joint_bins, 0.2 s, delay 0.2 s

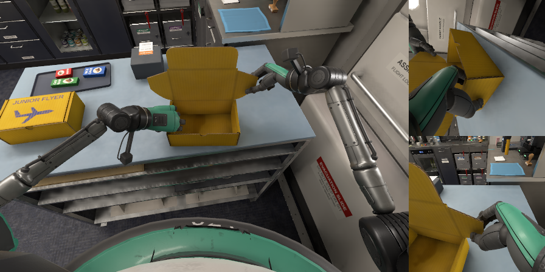R joints 19 22 -15 98 49 -60 26, 535 -102 127, -1 64 -77, 100 3 2, 0, tips 16 41 123, 23 54 124, 7 54 125, -10 40 65, -21 39 58. L joints 10 45 -33 110 54 -42 -68, 451 138 33, 59 5 -80, -5 100 3, 4, tips 13 -37 123, 23 -56 123, 5 -55 123, -10 -43 54, -22 -42 51. Torso joints 363. Base. Head 4 56. Camera 78 4 558, 54 4 -84, 7 -100 0

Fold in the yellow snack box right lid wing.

114 119 129 147 84 128 169 2 128 128 128 128 128 128 128 128 128 128 128 127 129 129 126 128 128 128 128 128 128 128 1 128 128 128 128 128 128 128 128 128 128 128 128 128 128 128 128 128 128 128 128 128
